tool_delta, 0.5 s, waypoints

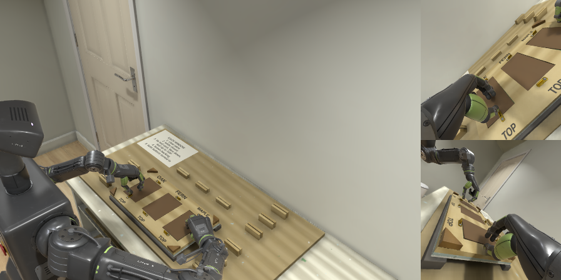R -83 1061 965, -21 79 58, -27 -62 74, 10, tips 15 35 124, 24 60 126, 6 60 125, -10 40 66, -21 39 59. L -322 1051 1178, 10 99 5, -86 11 -50, 21, tips 16 -30 124, 24 -66 125, 6 -66 126, -10 -40 66, -22 -39 60. Base. Camera 1977, -1 57 82, 100 2 0

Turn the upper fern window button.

R499495503501500500514t497486502i500500500m500501500r500500500l500500500 L598504499500500500502t499502500i500500500m500500500r500500500l500500500 B500500500
